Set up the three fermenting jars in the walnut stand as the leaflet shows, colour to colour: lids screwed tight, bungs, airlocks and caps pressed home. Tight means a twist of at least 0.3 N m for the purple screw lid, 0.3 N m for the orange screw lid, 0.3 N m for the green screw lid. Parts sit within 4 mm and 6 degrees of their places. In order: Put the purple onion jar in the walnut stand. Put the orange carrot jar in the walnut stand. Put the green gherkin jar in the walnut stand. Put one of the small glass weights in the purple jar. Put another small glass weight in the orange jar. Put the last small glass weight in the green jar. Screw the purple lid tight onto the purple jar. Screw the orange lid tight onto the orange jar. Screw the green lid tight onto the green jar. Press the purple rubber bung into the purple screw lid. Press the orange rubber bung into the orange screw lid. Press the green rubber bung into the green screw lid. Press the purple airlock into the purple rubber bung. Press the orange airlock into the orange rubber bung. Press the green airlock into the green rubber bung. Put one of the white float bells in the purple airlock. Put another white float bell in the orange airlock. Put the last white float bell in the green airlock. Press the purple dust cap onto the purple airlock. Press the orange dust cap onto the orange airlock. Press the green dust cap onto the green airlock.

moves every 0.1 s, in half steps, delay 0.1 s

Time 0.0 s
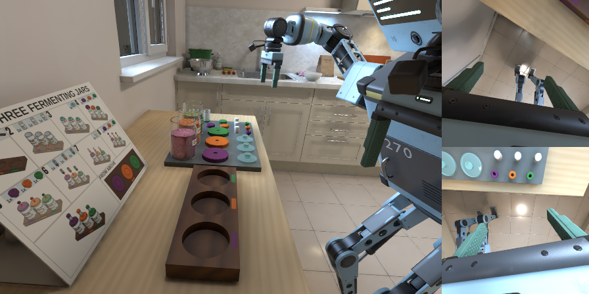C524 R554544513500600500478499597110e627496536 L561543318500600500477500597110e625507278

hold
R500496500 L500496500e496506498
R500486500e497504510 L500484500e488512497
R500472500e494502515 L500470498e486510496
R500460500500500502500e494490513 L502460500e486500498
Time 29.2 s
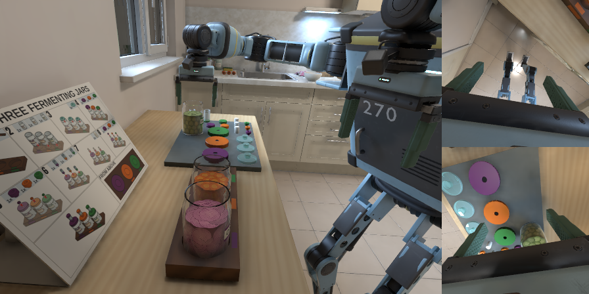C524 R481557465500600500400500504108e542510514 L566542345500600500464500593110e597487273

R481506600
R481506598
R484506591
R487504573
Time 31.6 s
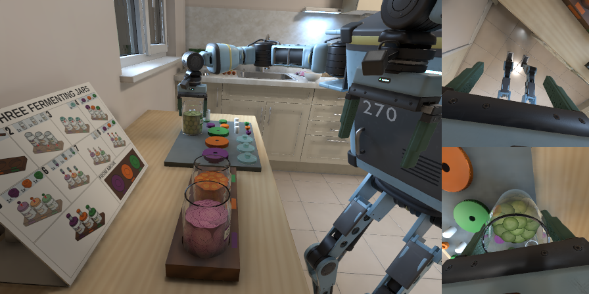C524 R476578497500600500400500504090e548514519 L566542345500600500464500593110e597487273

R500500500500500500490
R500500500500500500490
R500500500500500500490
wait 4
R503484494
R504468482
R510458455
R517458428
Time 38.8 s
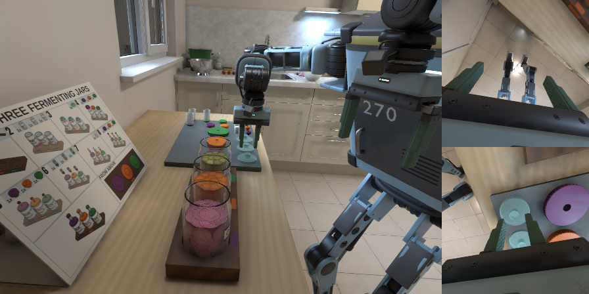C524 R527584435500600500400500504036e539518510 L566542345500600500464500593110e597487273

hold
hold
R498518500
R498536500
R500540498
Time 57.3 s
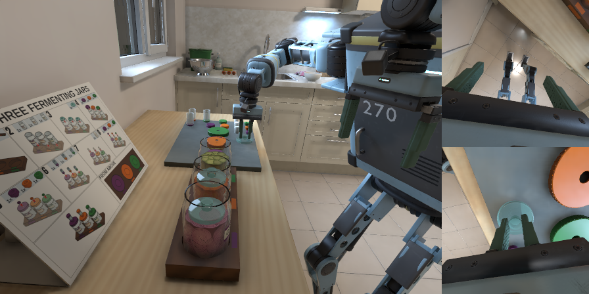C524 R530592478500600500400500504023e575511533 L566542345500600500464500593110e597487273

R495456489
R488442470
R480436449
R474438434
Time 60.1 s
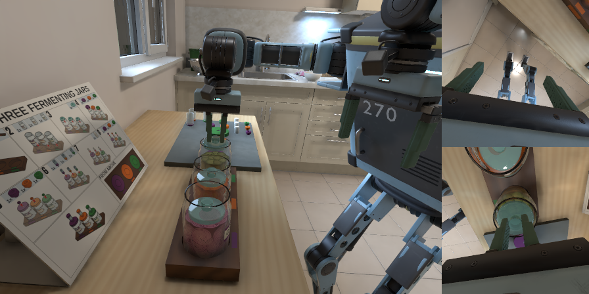C524 R499567399500600500400500504023e518514473 L566542345500600500464500593110e597487273

R500532500
R500516500
hold
hold
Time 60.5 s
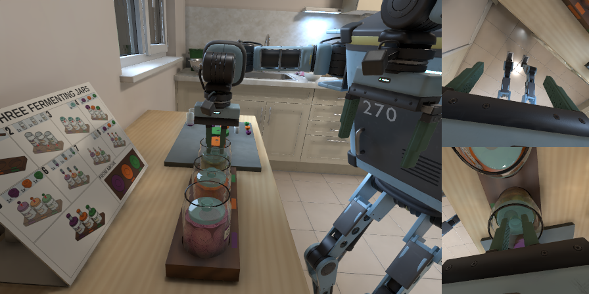C524 R499572399500600500400500504023e518516473 L567542345500600500464500593110e597487273

R500504500500500500513
hold
hold
hold
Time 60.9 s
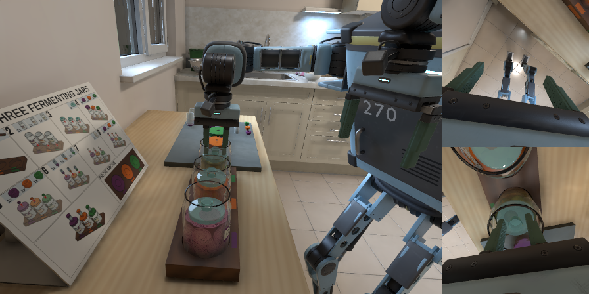C524 R499573399500600500400500504036e518516473 L566542345500600500464500593110e597487273

R500496500
R500480500e500484500
R500460500e500474502
R500452502
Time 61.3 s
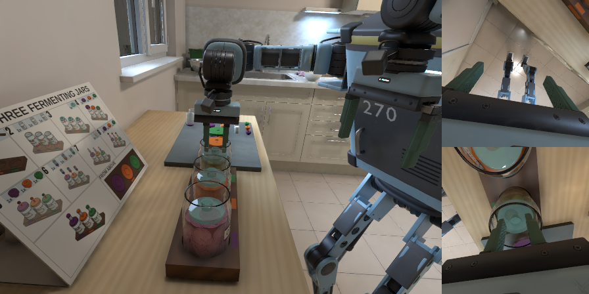C524 R499568399500600499400500504036e518513474 L566542345500600500464500593110e597487273

R501456508500500498540
R501464524500500500540
R500476544500500500540
R499494568500500500540
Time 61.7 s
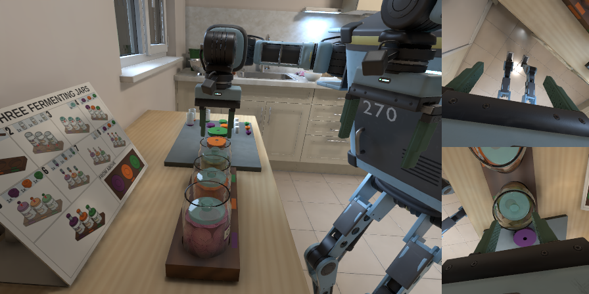C524 R499560404500600499400500504073e520510479 L566542345500600500464500593110e597487273

R499510585500500500530
R501526591
R501540587e537510571
R502554577
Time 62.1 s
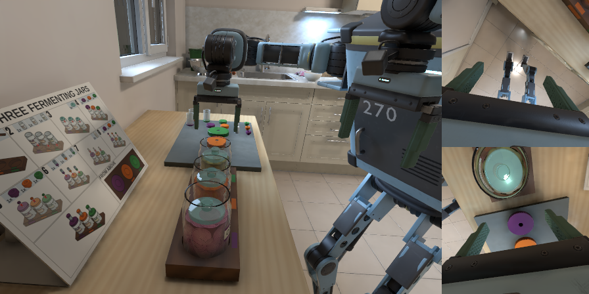C524 R500566423500600499400500504103e527512495 L566542345500600500464500593110e597487273

R501564569
R501570559
R500570548
R500558532
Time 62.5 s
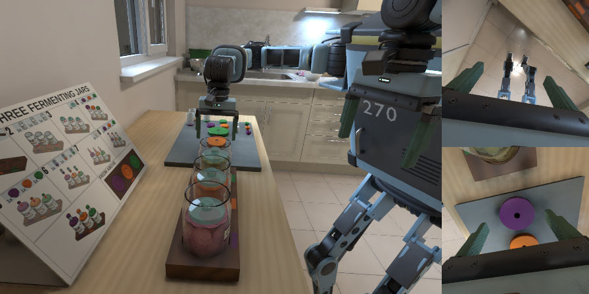C524 R500580437500600500400500504103e534517505 L566542345500600500464500593110e597487273

R499544520
R499524510
hold
hold
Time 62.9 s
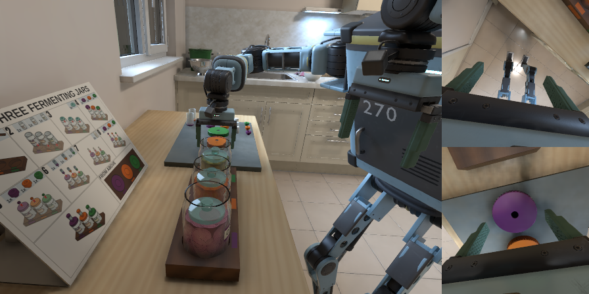C524 R500586440500600500400500504103e535519507 L566542345500600500464500593110e597487273

hold
R500520498
R501538496
R500542498
R498536498
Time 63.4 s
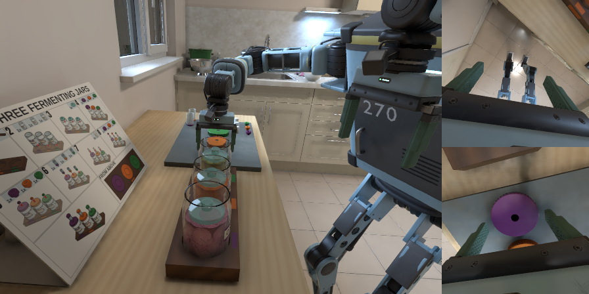C524 R500593439500600500400500504103e535521506 L566542345500600500464500593110e597487273

R500522500
Re498494500
hold
R500498500500500500460
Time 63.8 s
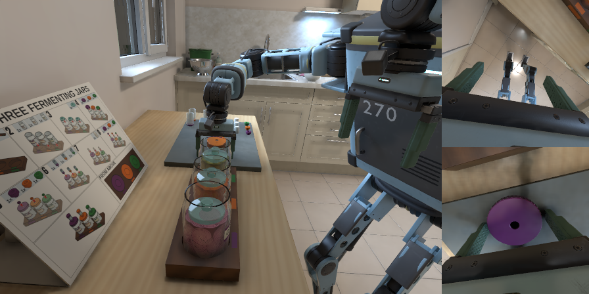C524 R500596439500600500400500504103e534521505 L566542345500600500464500593110e597487273

R500500500500500500460
R500500500500500500460
hold
R500500498500500500460
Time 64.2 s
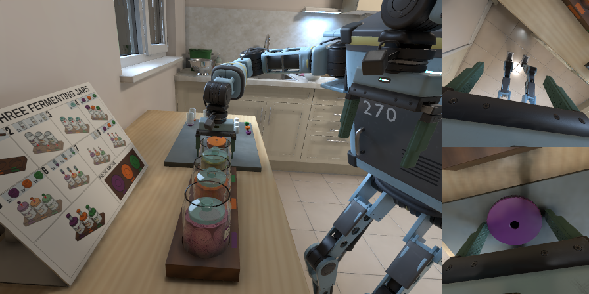C524 R500596439500600500400500504091e534521505 L566542345500600500464500593110e597487273

R500500500500500500490
R500500500500500500490
R500500500500500500490
hold
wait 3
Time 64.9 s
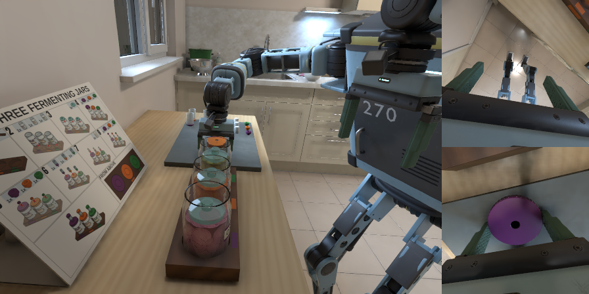C524 R500596439500600500400500504089e534521505 L566542345500600500464500593110e597487273

R500474500500492500500
R500448498500484500500
R501424492500476500500
R500410484500468500500
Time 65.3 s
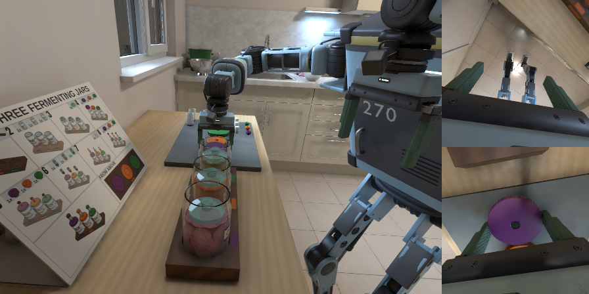C524 R500585438500600499400500493089e535518506 L566542345500600500464500593110e597487273

R500406472502464500500
R499412460502462500500
R499422443502462500500e467470456
R501432430500462500500e463470443
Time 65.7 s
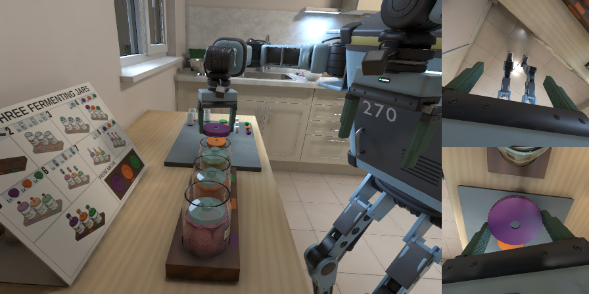C524 R500566429500600500406500465089e530512500 L566542345500600500464500593110e597487273

R500446417500464500500e459476428
R500460407500464500500e459484422
R500476403500462500500e462488415
R500484401500462500500e467492409
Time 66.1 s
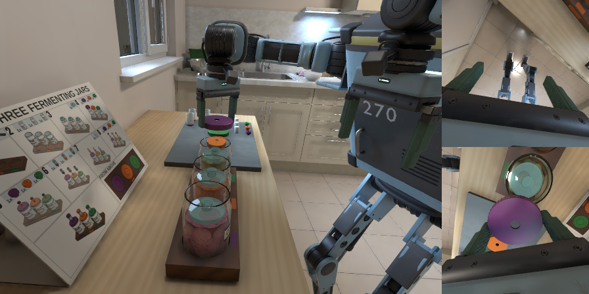C524 R500557410500600500420500440089e521508483 L566542345500600500464500593110e597487273

R501494399500464500500e472494404
R501500399500464500500e479496409
R499504399500462502500
R499508399500462502500
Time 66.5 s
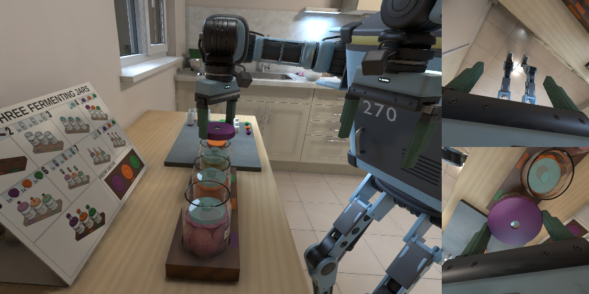C524 R500556387500600500441501420089e516507461 L566542345500600500464500593110e597487273

R501512399500464502500
R500512401498464500500
R500514401498462500500
R499512399500462502500e519498400
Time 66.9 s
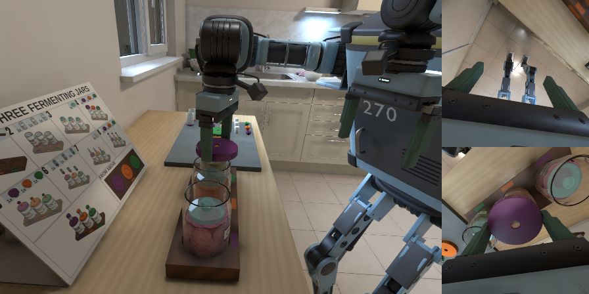C524 R500559365501600500466500406089e517509439 L566542345500600500464500593110e597487273

R499510399500464502500e527496399
R498506405498466502500e533500401
R500504423498472502500e533500417
R499500445500480502500
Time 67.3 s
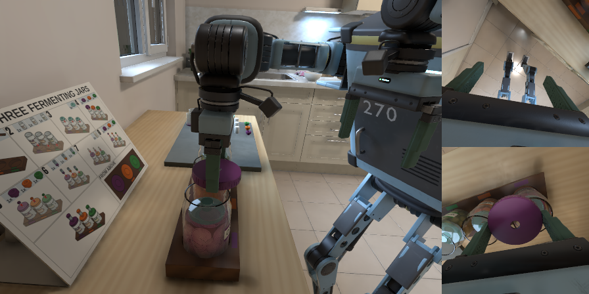C524 R500561345501600500491500400089e524508418 L566542345500600500464500593110e597487273

R498498471500490502500
hold
hold
hold
